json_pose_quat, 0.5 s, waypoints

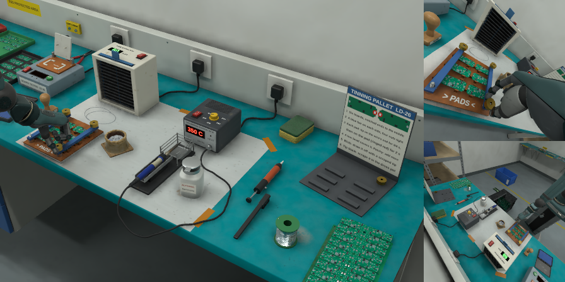R 508 8 49, 0 0 -100, 100 -1 0, 1, tips 2 36 124, 29 59 125, 7 45 69. Base. Camera 172 -1169 917, 47 65 -60, 81 -59 0
{"arm": {"position": [0.508, 0.008, 0.049], "rotation": [0.001, 0.712, 0.702, 0.000], "gripper": 0.001, "thumb": [0.002, 0.036, 0.124], "index": [0.029, 0.059, 0.125], "middle": [0.007, 0.045, 0.069]}, "base": [0.000, 0.000, 0.000]}

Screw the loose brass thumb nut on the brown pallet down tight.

{"arm": {"rotation": [0.002, 0.712, 0.702, 0.000], "gripper": 0.000, "thumb": [0.013, 0.039, 0.123], "index": [0.021, 0.053, 0.122]}}
